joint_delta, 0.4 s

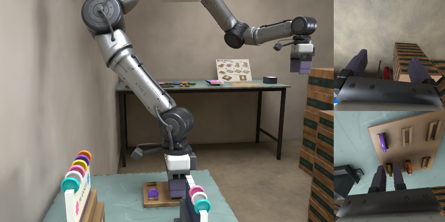R joints -43 21 10 81 33 -43 -29, 15 -454 37, 0 0 -100, -18 98 0, 19. L joints 36 18 -55 90 39 -98 52, 485 83 302, 0 0 -100, 0 100 0, 94. Torso joints 730. Base. Camera 50 -1130 387, -8 97 -21, 100 9 -1

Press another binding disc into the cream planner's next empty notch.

R500500500500500500500481 B500500500
